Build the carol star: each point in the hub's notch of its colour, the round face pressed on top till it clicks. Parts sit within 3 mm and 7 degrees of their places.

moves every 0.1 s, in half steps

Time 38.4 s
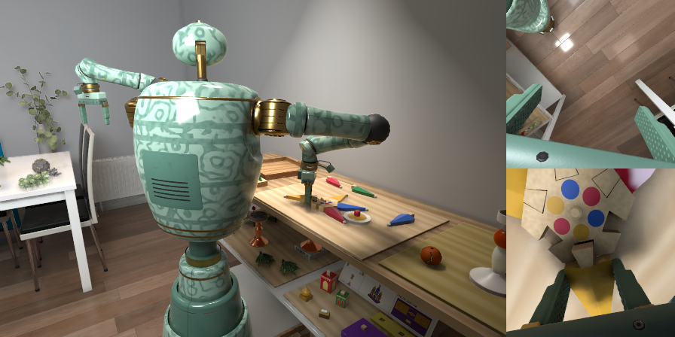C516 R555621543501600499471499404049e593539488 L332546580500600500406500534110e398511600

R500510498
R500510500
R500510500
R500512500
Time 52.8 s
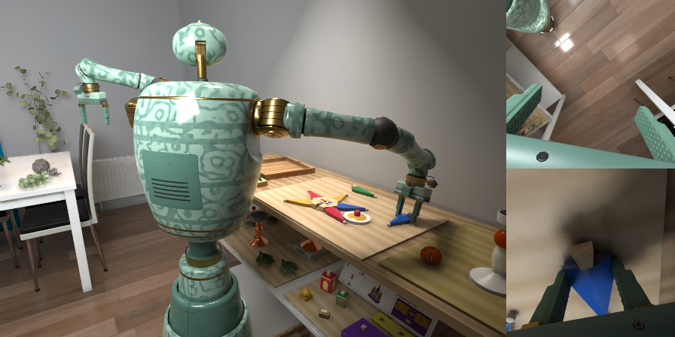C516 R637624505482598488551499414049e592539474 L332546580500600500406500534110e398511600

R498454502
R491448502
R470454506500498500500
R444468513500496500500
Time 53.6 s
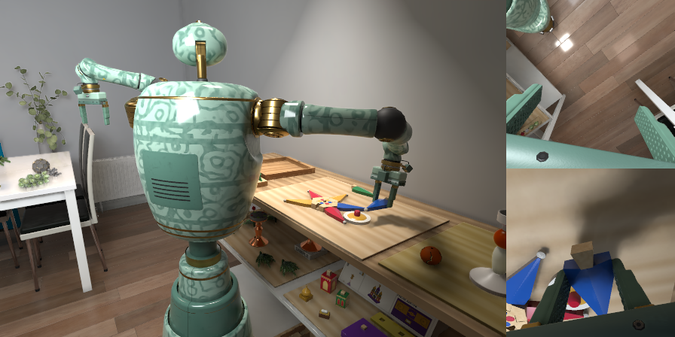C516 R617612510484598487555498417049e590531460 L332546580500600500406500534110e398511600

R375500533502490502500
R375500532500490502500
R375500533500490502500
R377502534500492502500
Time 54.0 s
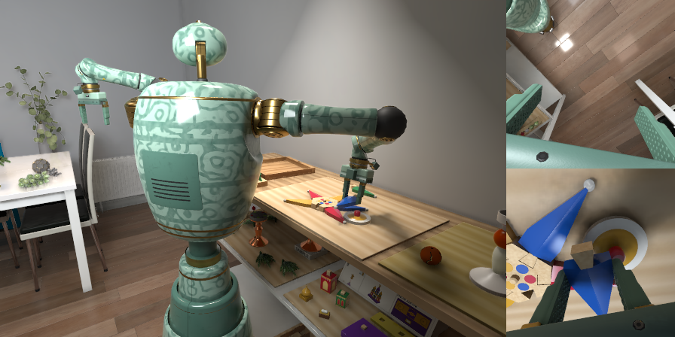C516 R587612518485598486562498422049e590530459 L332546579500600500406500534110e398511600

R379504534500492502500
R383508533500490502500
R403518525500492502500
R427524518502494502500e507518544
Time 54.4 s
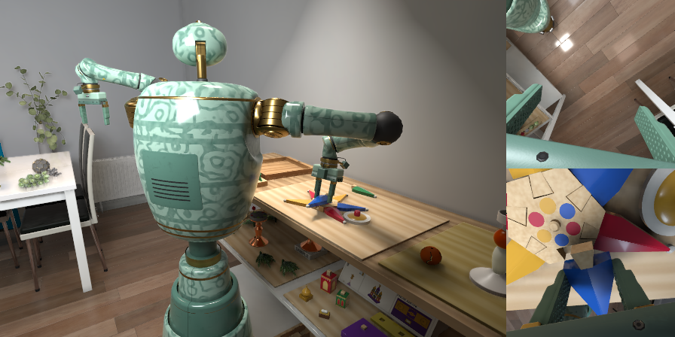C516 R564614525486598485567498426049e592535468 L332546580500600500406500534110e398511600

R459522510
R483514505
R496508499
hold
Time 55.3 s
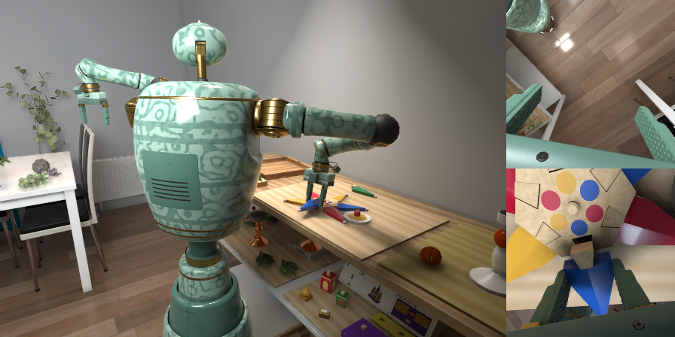C516 R558618526485598486568499427049e593537473 L332546580500600500406500534110e398511600

R500510500
R500510498
R500510498
R500510500
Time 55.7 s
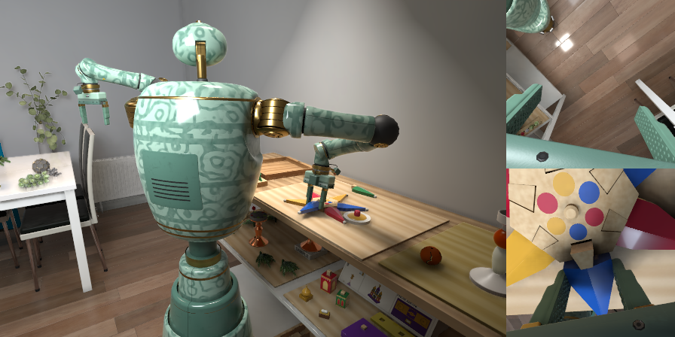C516 R558621526485598486568499427049e592538473 L332546580500600500406500534110e398511600

R500510500
R500510500
R500510500
R500510500
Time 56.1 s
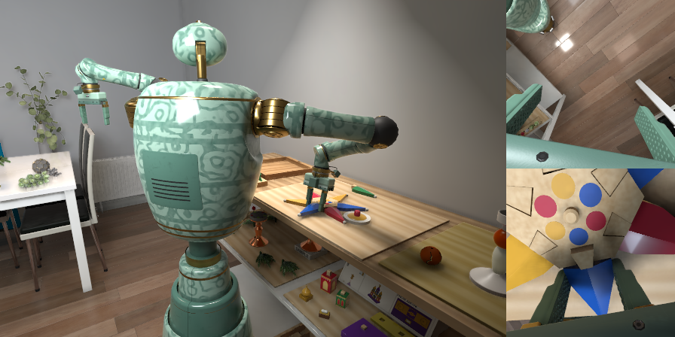C516 R558623526485598486568499427049e593539474 L332546580500600500406500534110e398511600

R500510500
R500510500
hold
R500502498498500500510
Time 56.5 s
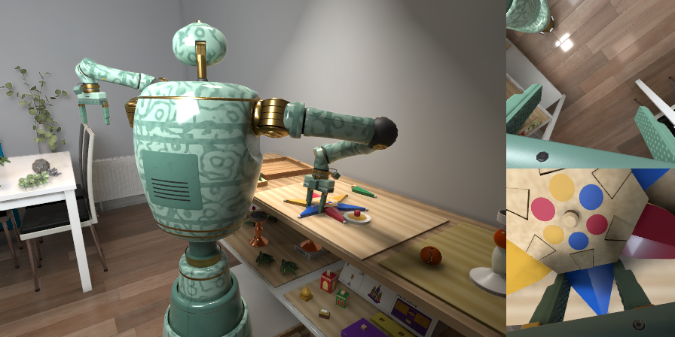C516 R558625527485598486568499427049e592539475 L332546580500600500406500534110e398511600

R500500498498500500508
R500500500
hold
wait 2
R500486500
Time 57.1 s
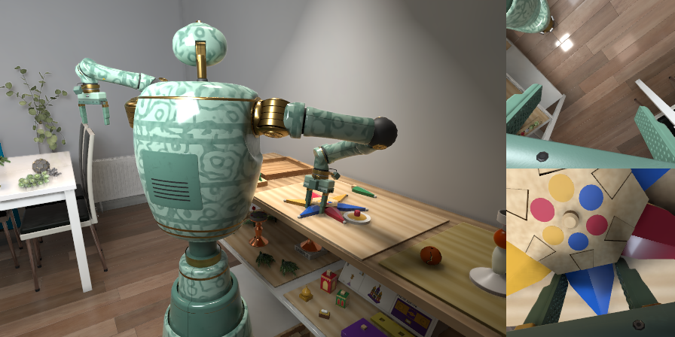C516 R558625526486598485568499427057e592540475 L332546580500600500406500534110e398511600

R500470498
R502456498
R507448493502500500485
R530454484505500497500
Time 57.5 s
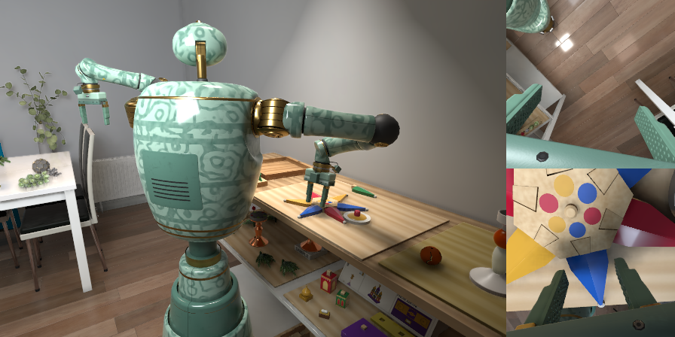C516 R559618526486598485568499427056e592536472 L332546580500600500406500534110e398511600

R557468471506500493500
R587486457508500489500
R609498447513500486500
R614506442513500486500
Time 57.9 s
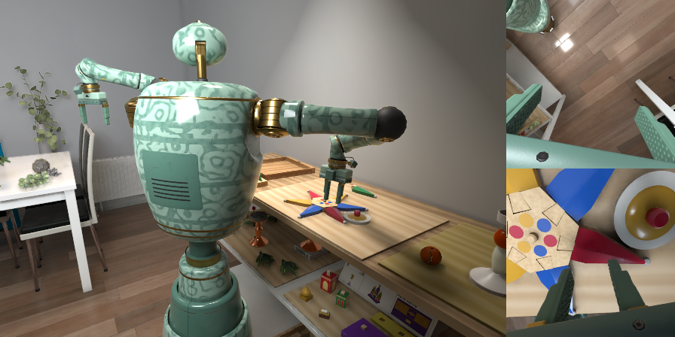C516 R576613518492599492568500427042e589529456 L332546580500600500406500534110e398511600

R605506446511500486500
R577506461508500489500e480488459
R548504477506500493500
R522502490
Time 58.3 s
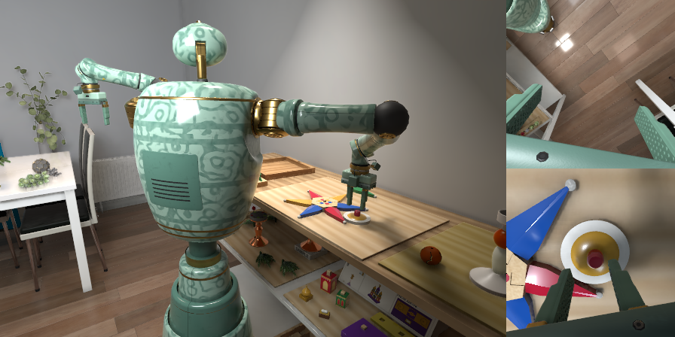C516 R593614510499600499568500427042e585526446 L332546579500600500406500534110e398511600

R507500495
hold
hold
R500512500
R500526500
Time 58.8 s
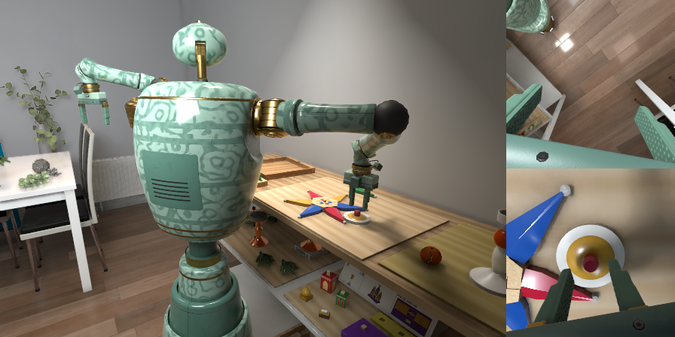C516 R595614509500600499568499427042e585526446 L332546580500600500406500534110e398511600

R500530500
R500528500
R500520500
R500510500
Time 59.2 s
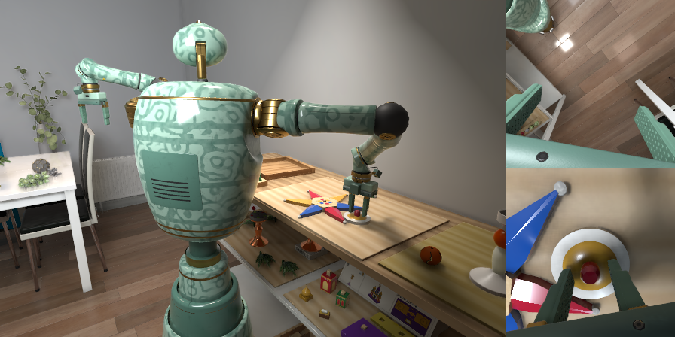C516 R595621509500600499568499427042e586527449 L332546580500600500406500534110e398511600

R498504500
hold
hold
R500500500500500500468
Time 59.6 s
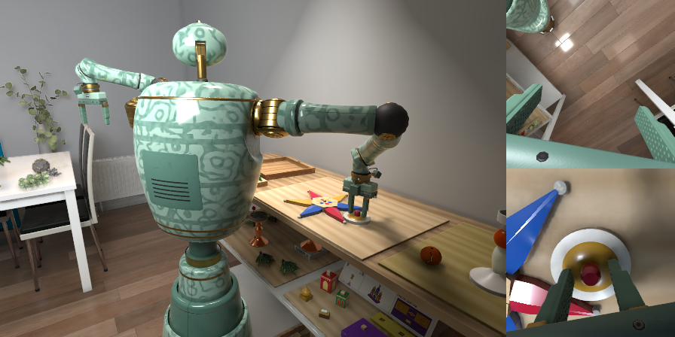C516 R594622509500600499568499427042e586527449 L332546580500600500406500534110e398511600

hold
hold
hold
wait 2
R500484498
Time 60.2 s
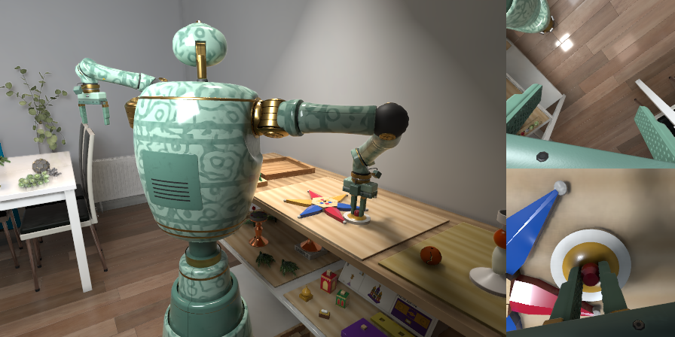C516 R595622509500600499568499427021e586527449 L332546580500600500406500534110e398511600

R500468498
R498454502
R494446507
R481452525
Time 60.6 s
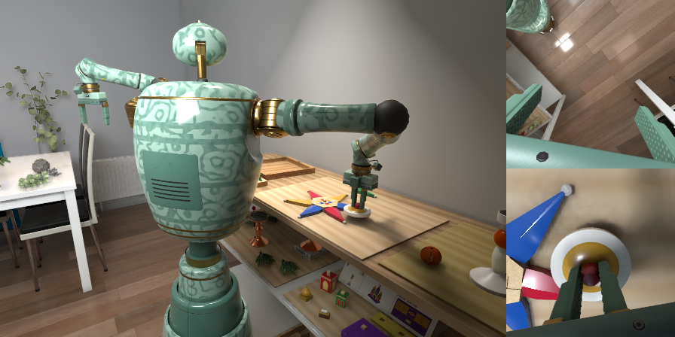C516 R594613509500600499568499427021e584525446 L332546579500600500406500534110e398511600

R464466546
R444486572
R430500592
R425510595
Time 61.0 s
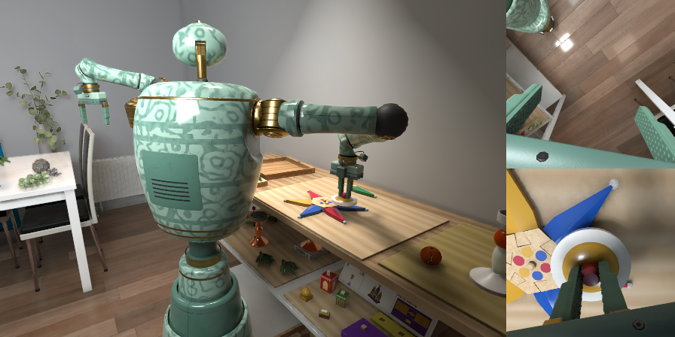C516 R583609524500600499568499427021e589529457 L332546579500600500406500534110e398511600

R431516586
R450514563
R470510539
R486506518
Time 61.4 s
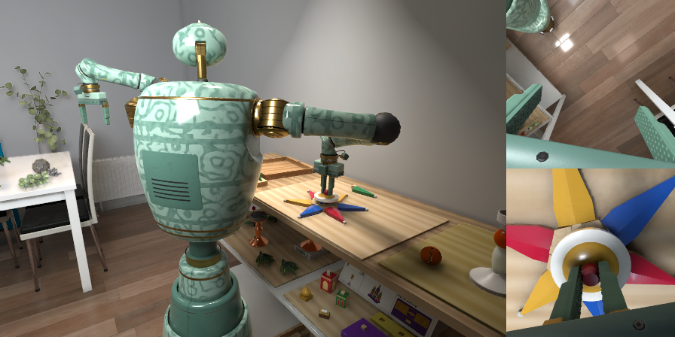C516 R572612538500600499568499427021e593536472 L332546580500600500406500534110e398511600

hold
hold
hold
R500500500
R500504500
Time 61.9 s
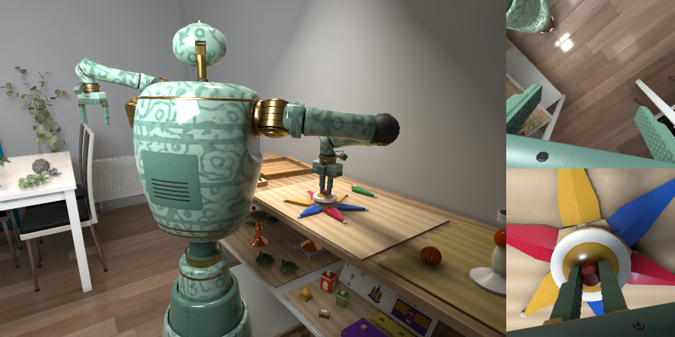C516 R571613539500600499568499427021e593536473 L332546580500600500406500534110e398511600

R500508500
R500508498
R498510498e501494506
R498510498e501494506
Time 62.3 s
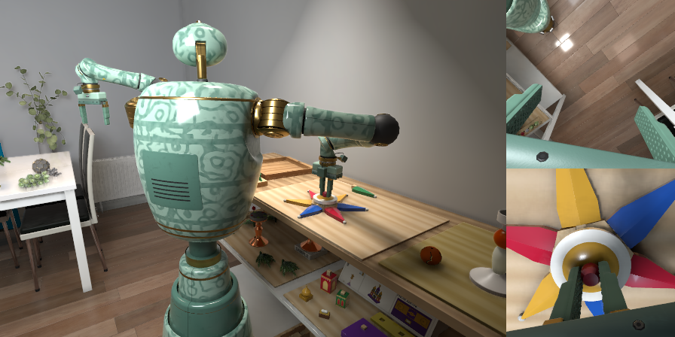C516 R571615538500600499568499427021e593536474 L332546580500600500406500534110e398511600

R500510500e499504504
R500510500e500506502
R500510500
R500512500
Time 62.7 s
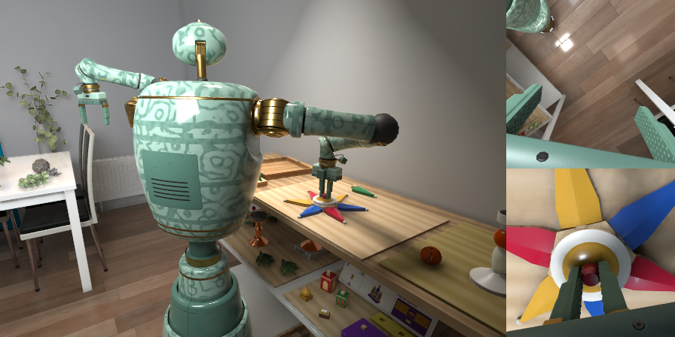C516 R571616538500600499568499427021e593537474 L332546580500600500406500534110e398511600

R500516500
R500520498
R500522498
hold
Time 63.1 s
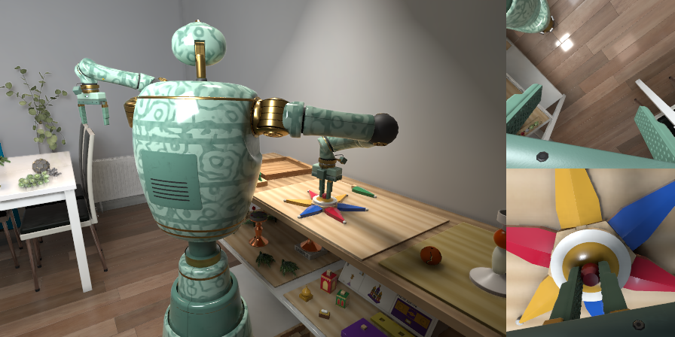C516 R571616538501600500568499427021e593537474 L331546579500600501406500534110e398511600

hold
R500512498
R500504498
R500502498
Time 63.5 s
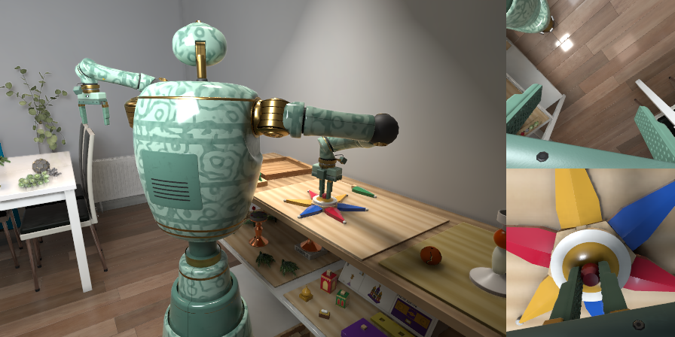C516 R571616538501600500568499427021e593537474 L332546580500600500406500534110e398511600

R500500500500500500525
hold
hold
hold
R500496498
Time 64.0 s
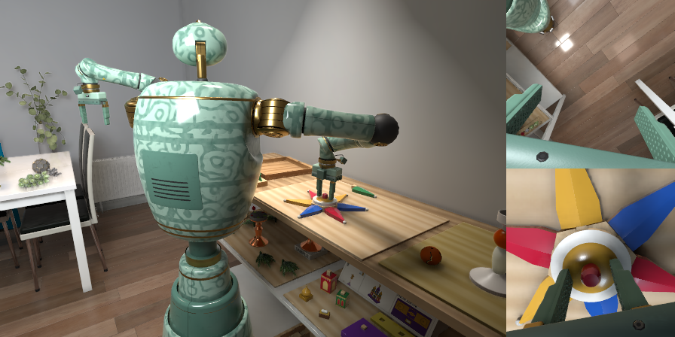C516 R571616539501600500568499427046e593537474 L332546580500600500406500534110e398511600

R500484498
R500466498
R498448498
R498432498
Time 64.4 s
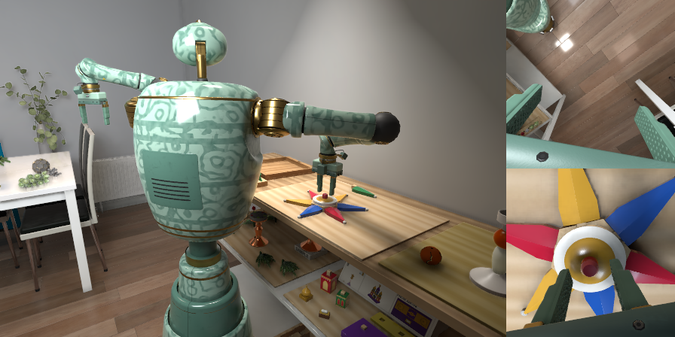C516 R571610538501600500568499427046e593535472 L332546580500600500406500534110e398511600

R496424497
R495424495
R493434493
R493446493
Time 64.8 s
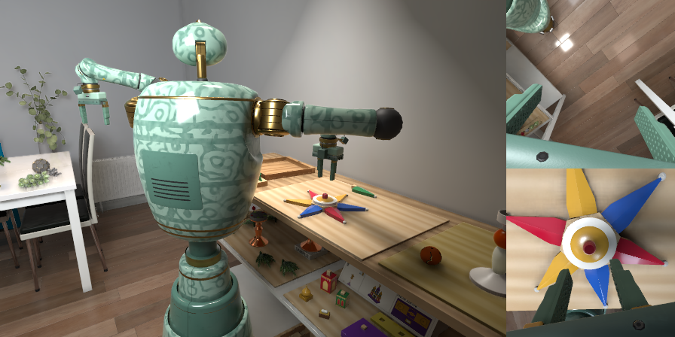C516 R571596538501600500568500426046e592531469 L332546580500600500406500534110e398511600

R495464495
R497480495
R498492498
hold
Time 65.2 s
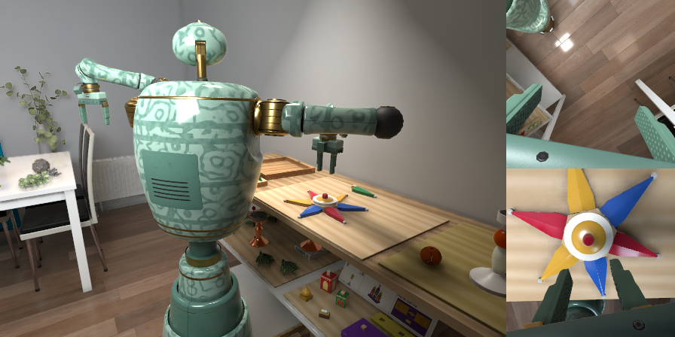C516 R570589537500600500568500426046e592530468 L332546580500600500406500534110e398511600

hold
hold
hold
hold
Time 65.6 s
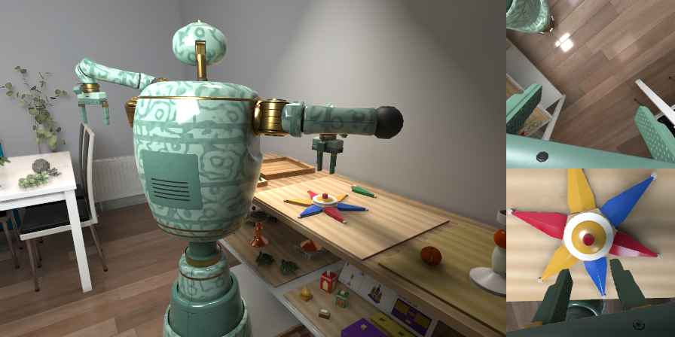C516 R570589537500600500568499426046e592530468 L332546580500600500406500534110e398511600

hold
hold
hold
hold
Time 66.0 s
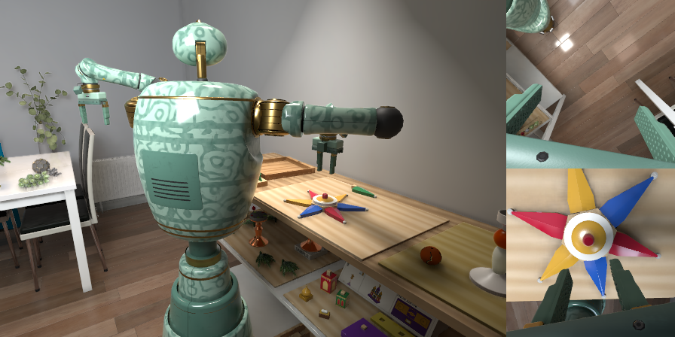C516 R570589537500600500568499426046e592530468 L332546580500600500406500534110e398511600

done
